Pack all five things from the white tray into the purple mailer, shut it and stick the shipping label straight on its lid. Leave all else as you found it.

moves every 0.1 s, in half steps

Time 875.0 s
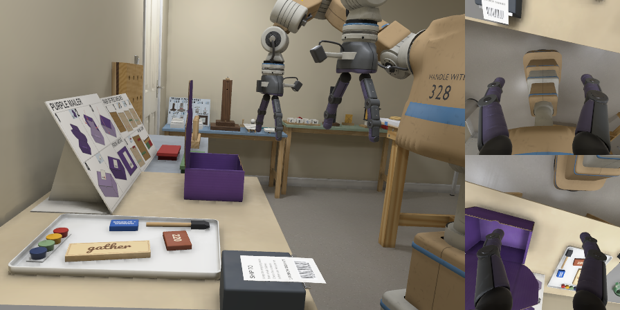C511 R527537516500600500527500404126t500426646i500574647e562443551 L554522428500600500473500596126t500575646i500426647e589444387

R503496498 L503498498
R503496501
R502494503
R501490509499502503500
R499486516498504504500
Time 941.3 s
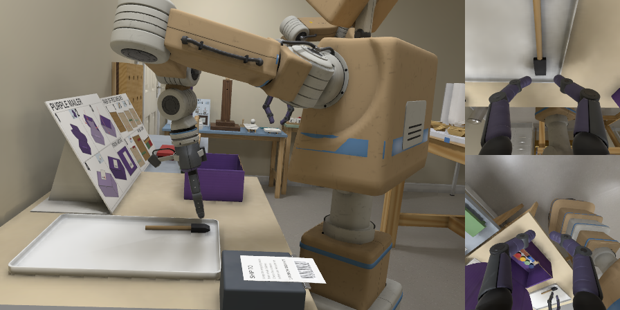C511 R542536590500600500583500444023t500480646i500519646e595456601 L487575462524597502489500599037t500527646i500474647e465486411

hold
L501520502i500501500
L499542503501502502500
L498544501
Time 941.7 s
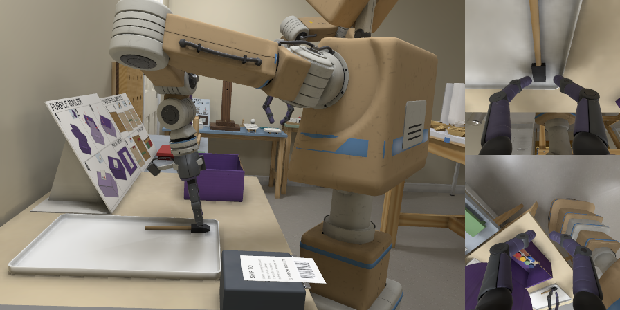C511 R542536591500600500583500444023t500480646i500519646e595456601 L486581462524597502490500599036t500527646i500474647e464488412

L500532500e493528505
L503516501
hold
L503500498500500500500
Lt500494500i500505500
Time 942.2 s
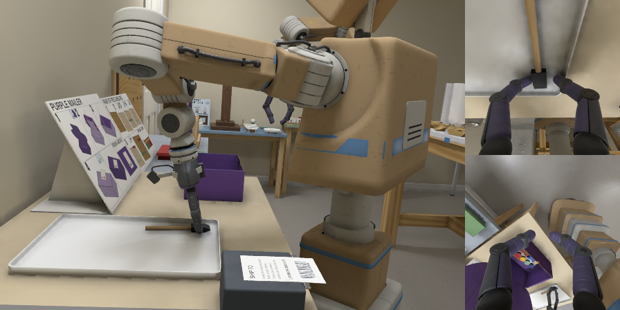C511 R542536590500600500583500444023t500480646i500519646e595456601 L486584462524597503490500599035t500527646i500474646e464492413

hold
hold
Lt500494499i500505500
L503500498t500494499i500504500
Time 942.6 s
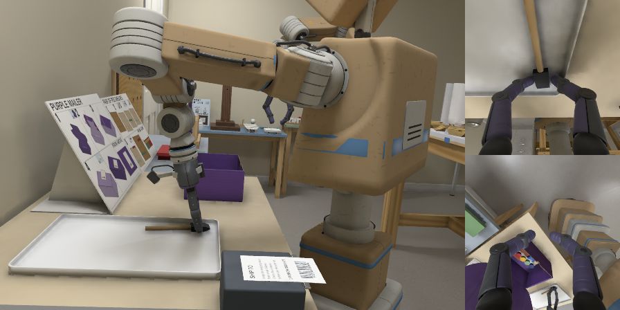C511 R542536591500600500583500444023t500480646i500519646e595456601 L486584462524597503490499599026t500521646i500479646e464492412

Lt500494500i500504500
Lt500498499i500503499
Lt500493497i500512496
Lt500488495i500520492
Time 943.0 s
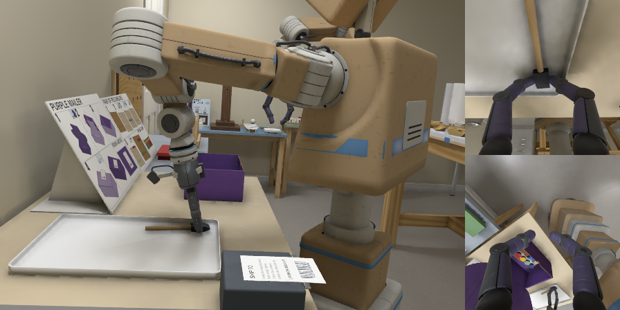C511 R542536591500600500583500444023t500480646i500519646e595456601 L486584462524597503490500599022t500519646i500480646e464492413

Lt500486494i500522491
hold
Lt500486495
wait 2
L503460505500496500500
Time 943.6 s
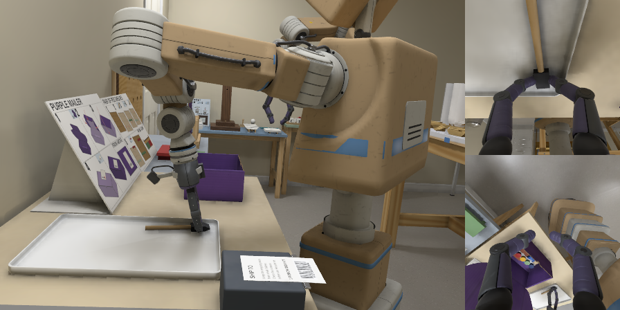C511 R542536591500600500583500444023t500480646i500519646e595456601 L486583462524597503489500599019t500518645i500482646e464492413

L504424517500490500500
L510428539500480500500t500488495i500519493
L513448561499470498500t500486495i500521492
L514462573499464498500
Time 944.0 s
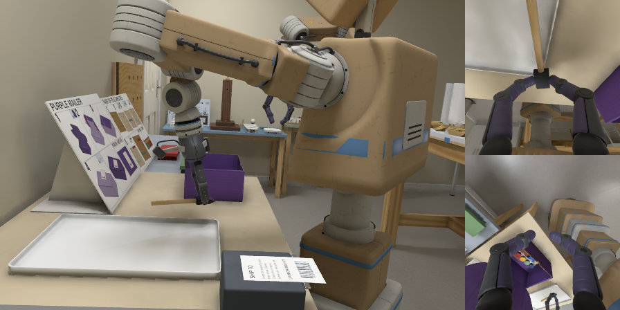C511 R542536590500600500583500444023t500480646i500519646e595456601 L488570472523597507472500596019t500518645i500482646e464485416

L514470573500462500500t500491497i500514495
L514474570500462500500t500489496i500516494
L516476569500464500500t500490496i500514495e496476558
L514476570500464500500t500494498i500509497
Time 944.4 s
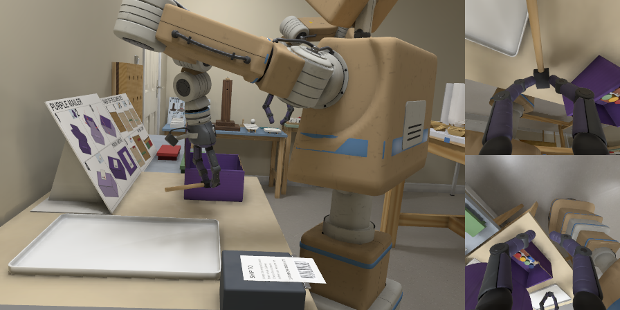C511 R542536591500600500583500444023t500480646i500519646e595456601 L490565489520597512446500584020t500518646i500482646e462480428

L513474571502462499500
L512476574502462499500
L510480575500464500500
L508484579501464502500
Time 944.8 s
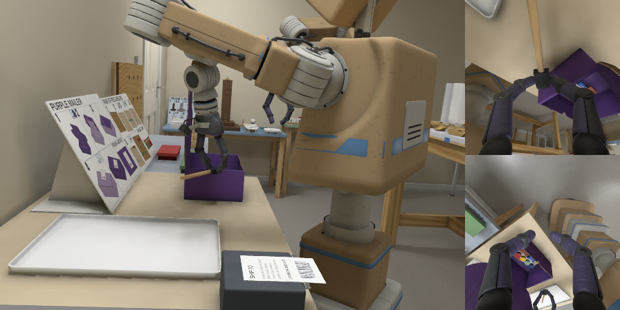C511 R542536591500600500583500444023t500480646i500519646e595456601 L492560506516597517425501566020t500518646i500481646e463477443

L507486580503462501500
L504488584503462501500i500510497
L502492588503464501500i500509498
L501496589501464502500i500510497e527500578
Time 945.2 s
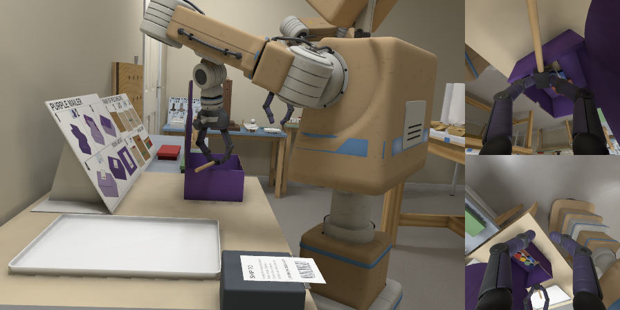C511 R542536591500600500583500444023t500480646i500519646e595456601 L493559525510597522409500542021t500518646i500481646e467476459

L499496590501462502500t500491497i500513496e535498580
L497496592503462501500t500490496i500515494
L497498592503464501500t500488495i500517493
L497498594501464502500t500487495i500519492
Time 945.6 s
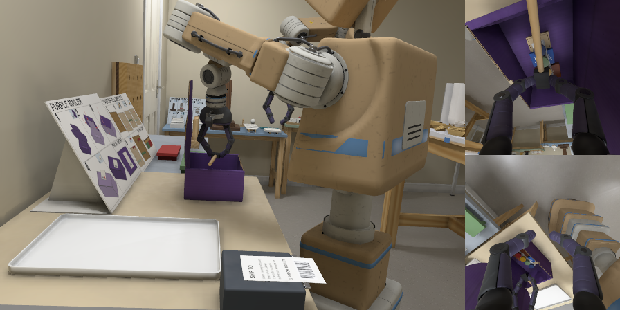C511 R542536591500600500583500444023t500480646i500519646e595456601 L492559544505597523402501518020t500518646i500482646e476477476

L497504587501464502500t500486494i500521491
L498532572501472502500
L497560548502484503500
L495566525504492502500
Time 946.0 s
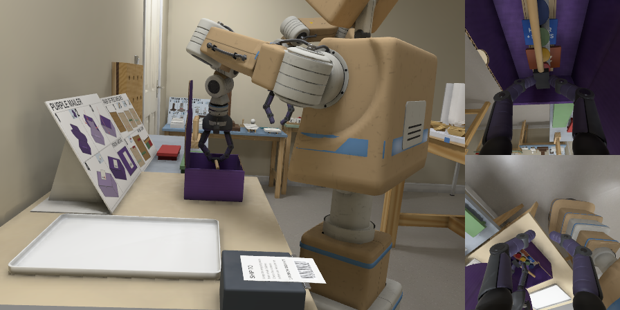C511 R542537591500600500583500444023t500480646i500519646e595456601 L492568561499597523400500497019t500518645i500482646e487484491

L497556507t500490496i500516494
L499530498t500496499i500506499
Lt500501500i500499500
Lt500503500i500497500
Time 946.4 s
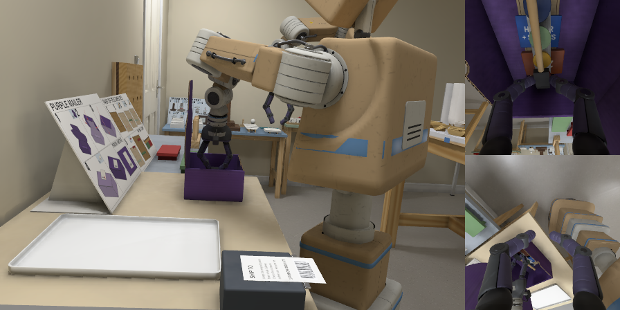C511 R542536591500600500583500444023t500480646i500519646e595456601 L491574562499597524400500496022t500519646i500480647e487489493

L499498496500500500500t500505500i500495500
hold
Lt500503500
L502496496t500502500
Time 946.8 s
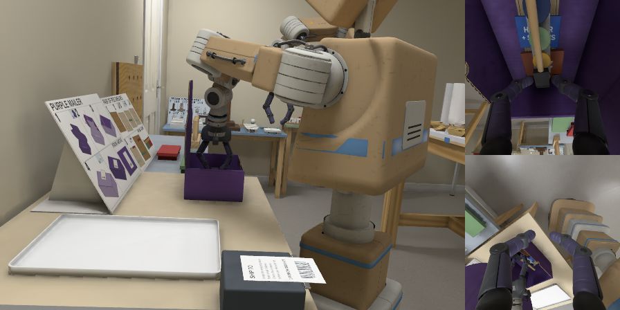C511 R542536591500600500583500444023t500480646i500519646e595456601 L491574562499597524400500496031t500524646i500476647e487489493

Lt500502500i500499500
Li500499500
L501498497
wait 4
L501498494
L500498493
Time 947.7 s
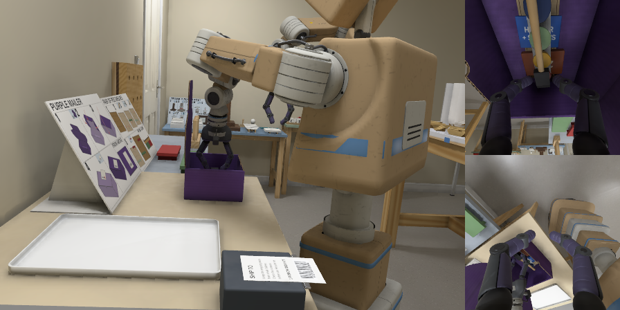C511 R542536591500600500583500444023t500480646i500519646e595456601 L491574562499597524400500496033t500525646i500475647e487489493

hold
L499496496
hold
hold
R502496499 L502458492
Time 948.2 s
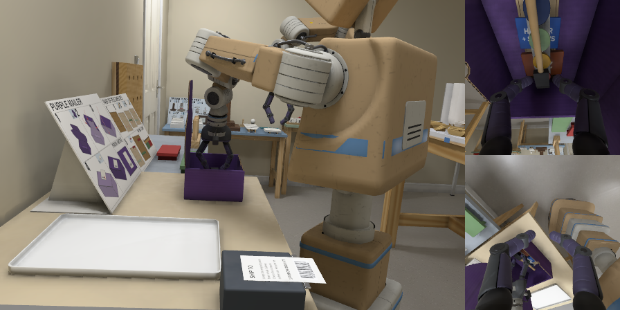C511 R542536591500600500583500444023t500480646i500519646e595456601 L491574561499597524400500496033t500525646i500475647e487489492

R500496500e497494495 L503420483t500495500i500505500
R500496500500502500500 L510412464498506501500
R500494500 L518420444496512501500t500499500i500502500
R498496501 L525430430493514500500t500496499i500508498e484442455
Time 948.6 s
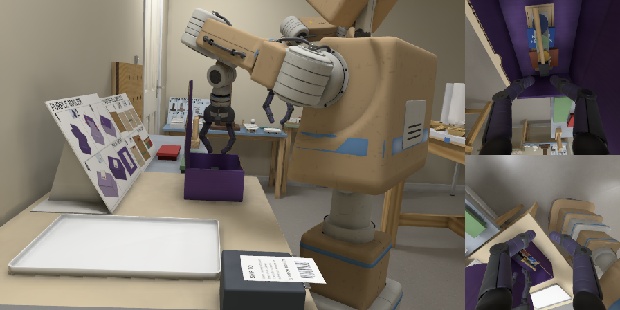C511 R542536592500600499582500443023t500480646i500519646e596455601 L493557554499597524400499501025t500521646i500479647e483477486

R499496503500502500500 L529436422491518501500t500499500i500501500e486446454
R501496502 L529440419491520501500e490446451
R501496502 L529440419491520501500e497442449
R500494500 L529442419491518501500e499448450
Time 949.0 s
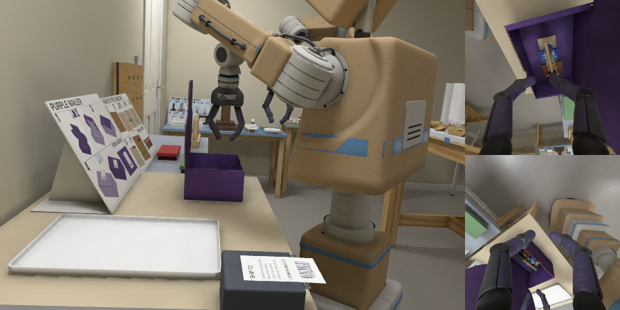C511 R542536593500600499582499442023t500480646i500519646e596455601 L499544538500598519401497514023t500520646i500481646e481465474

R498494501503502501500 L528440418491520501500e505446443
R498496501 L520444413490522500500e507446437
R501496502500502500500 L508450412490522500500
R501496502 L485458411488524501500
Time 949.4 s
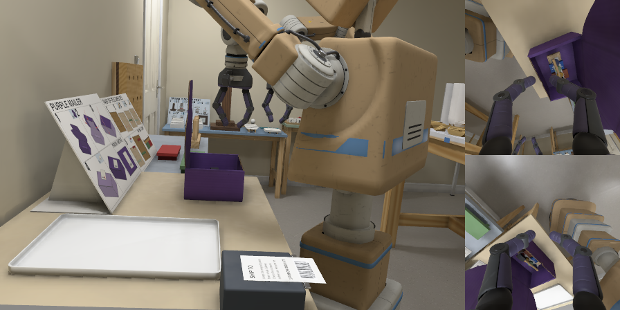C511 R542535594500600500581500441023t500480646i500519646e595455601 L503531519501599514405497530023t500520646i500480646e481453459

R500496500 L461474415487526502500e496478430
R499496503 L441492424489526502500e496484435
R499494503500502500500 L427504436491522501500e491498448
R499496503 L417514446491520501500e487508463
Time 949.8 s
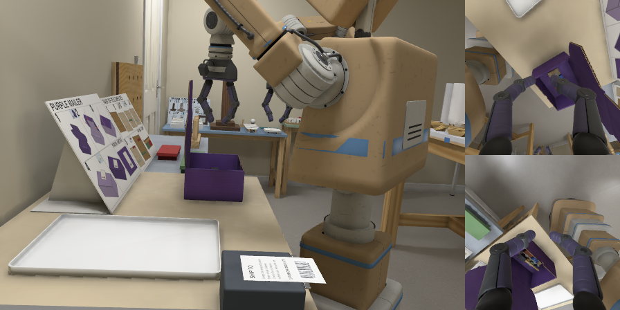C511 R541535594500600499581500441023t500480646i500519646e595455601 L491529503501600507412498547023t500520646i500480646e479451444

R499496503 L413518451491520504500e495502472
R501496502501502502500 L415520454492520503500e498502479
R503496501 L419518456493518505500
R503496501 L449510472
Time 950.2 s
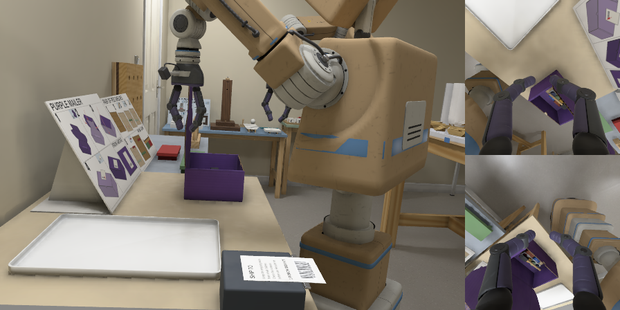C511 R541535595499600500580500440023t500480646i500519646e596455601 L472534493501600501420500559023t500520646i500480646e478452438

L483502490
L501498497498500501500
hold
L503498501
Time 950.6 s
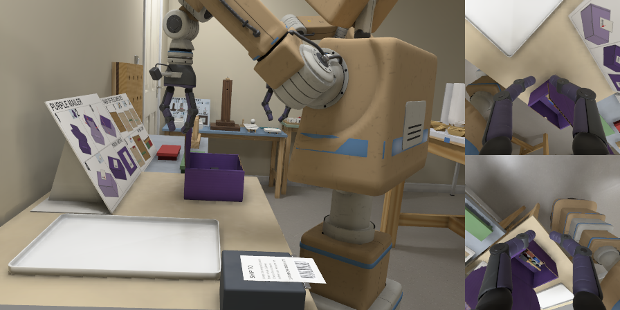C511 R541535595499600500580500440023t500480646i500519646e596455601 L469534491500600500420500560023t500520646i500480646e477452438

hold
hold
R501498497 L503498501
L504498502
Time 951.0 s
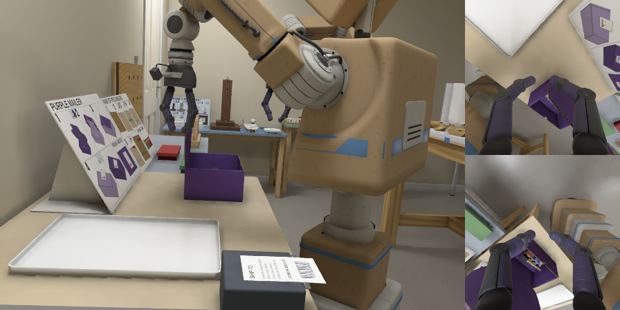C511 R541535595499600500580500440023t500480646i500519646e596455601 L470534492500600500420500560023t500520646i500480646e477452438

hold
hold
hold
B500498503
L502498499 B500492512
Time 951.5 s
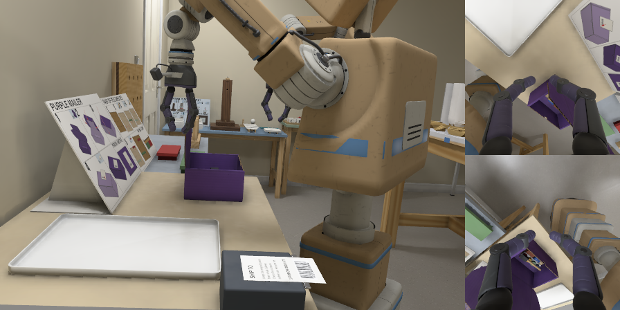C511 R541535595499600500580500440023t500480646i500519646e595455601 L470534492500600500420500560023t500520646i500480646e478452438

B501483524
B501475535
B502467546
B503460557
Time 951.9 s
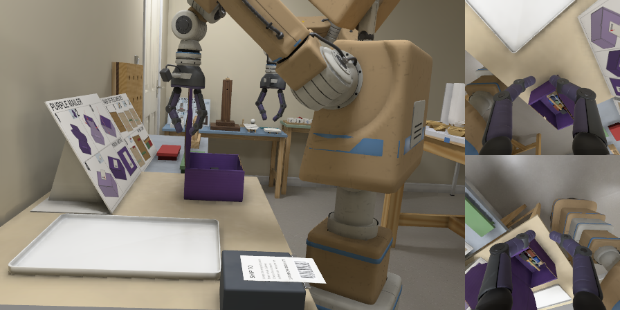C511 R536535598500600500585500447023t500480646i500519646e589455611 L474535490500600500415500553023t500520646i500480646e489452437

R503498501 B503455564
B504451569
B504448573
B504447575
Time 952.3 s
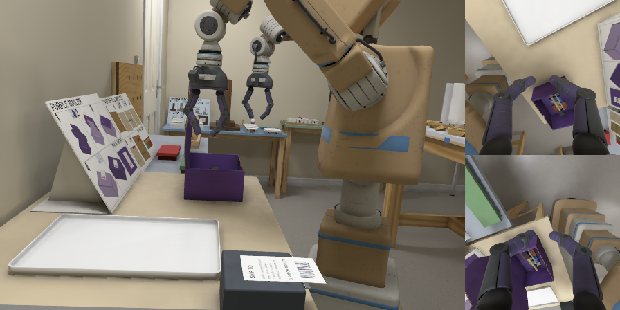C511 R524534606500600500595500468023t500480646i500519646e574455628 L489535486500600500405500532023t500520646i500480646e513452437

B505448574
B504449571
B504451568
B503457561
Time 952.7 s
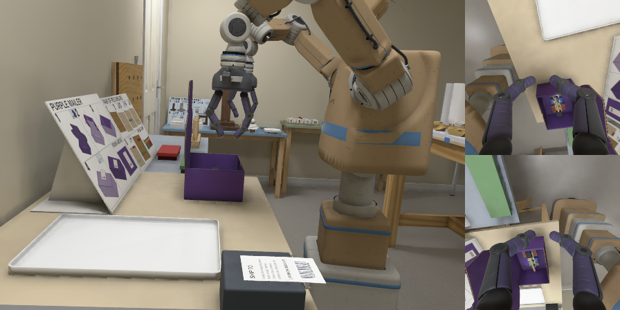C511 R511535611500600499599500489023t500480646i500519646e555455643 L502534486500600500401500511023t500520646i500480646e536452443

B502463553
B502471541
B502478530
B501487518
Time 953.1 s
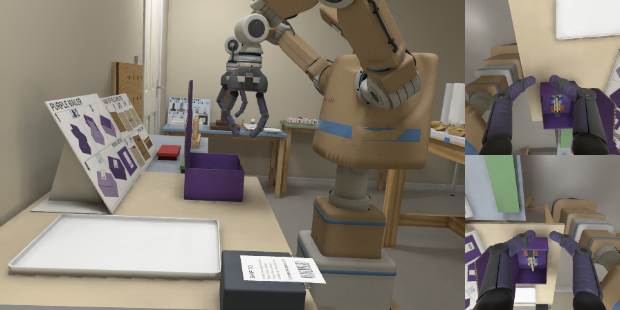C511 R502535612500600499600500502023t500480646i500519646e541455650 L510534487500600500400500498023t500520646i500480646e550452449

hold
hold
hold
hold
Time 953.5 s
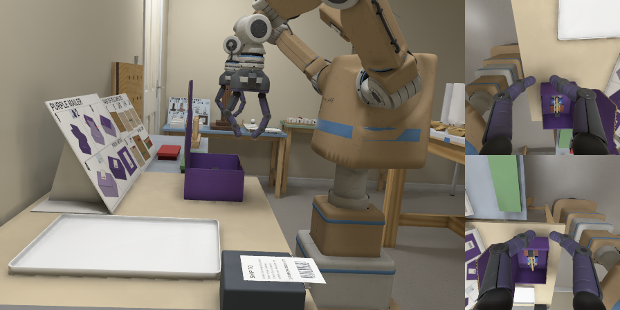C511 R501534611500600500600500504023t500480646i500519646e540455650 L511534486500600500400500496023t500520646i500480646e551452450

hold
R463498489487500499500t500501500i500500501 L458496509513500501500t500499500i500502500
R424496477474500498500 L414496516526500502500t500496499i500507498
R404498474470500499500i500499500 L395498516530500501500t500499500i500501500
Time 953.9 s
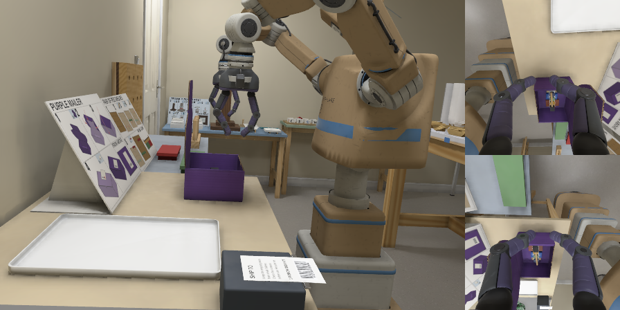C511 R493534609501600490600499504023t500480646i500520647e537457648 L502534489500600509400501496020t500519646i500482646e547455451

R406498472470500502500 L398498517528500502500i500499500
R413496472470500502500 L402496519528500505500t500502501
R419498471471498500500 L405498521528498505500
R443506459479500502500 L428504533522498504500
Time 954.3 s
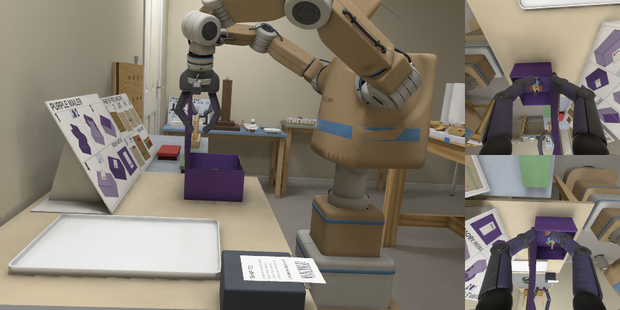C511 R473534602502595468600499504022t500481646i500519647e528465638 L479534494500595530400501496021t500519646i500482646e537463460

R465512446487500502500 L448512548517500503500
R489514445 L476516557
R503514447 L494516555
R506508467 L500508536
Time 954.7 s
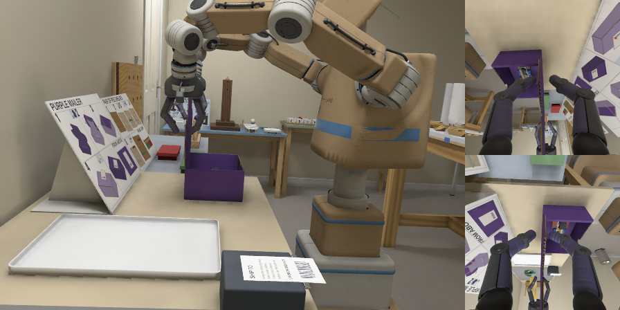C511 R468538590502593463600499505022t500481646i500519647e524470631 L472538505499593537400501496022t500520646i500481646e531468468

L503502512
L504498502
Rt500505500i500495500 Lt500494500i500504501
hold
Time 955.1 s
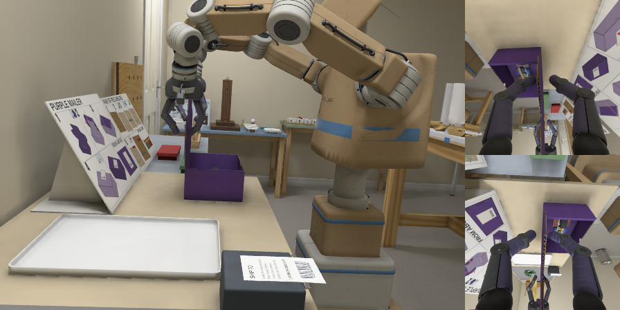C511 R468538589502593463600500504020t500482646i500518647e524470630 L471538507499593537400500496021t500519646i500482646e531469468

Rt500506500 Li500505500
Rt500505500i500495500 Lt500494500i500506500
Rt500505500i500495500 Lt500495500i500506500
Rt500505500i500495500 Lt500495500i500506500
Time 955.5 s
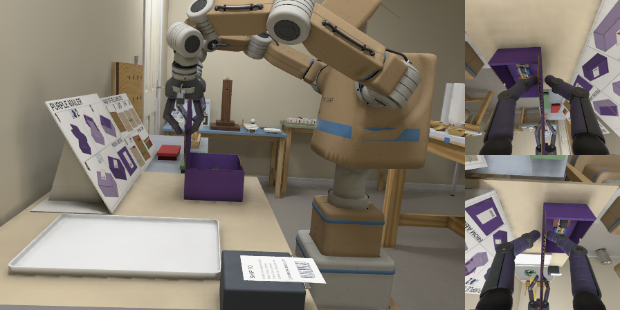C511 R468538589502593463600500504007t500489646i500512647e524470630 L471538507499593537400500496007t500511646i500487647e531469468

Rt500505500i500495500 Lt500494500i500507500
Rt500505500i500495500 Lt500499500i500503499
Rt500502500i500495500 Lt500494497i500510495
Rt500508496i500488494 Lt500487492i500522487
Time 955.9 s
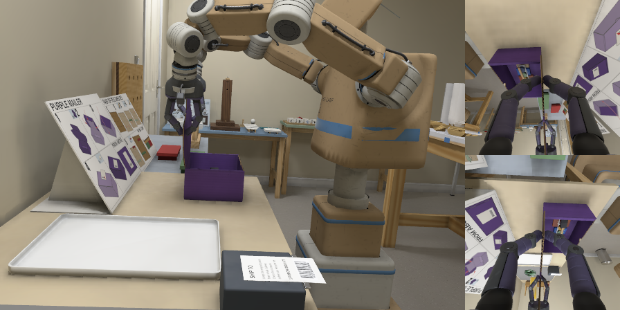C511 R468538589502593463600500504000t500492647i500509648e524470630 L471538507499593537400500496000t500507646i500492647e531469468

Rt500516491i500476486 Lt500479487i500532480
Rt500523486i500467478 Lt500479487i500531480
Ri500469479
Rt500522487i500468480
hold
R506498501
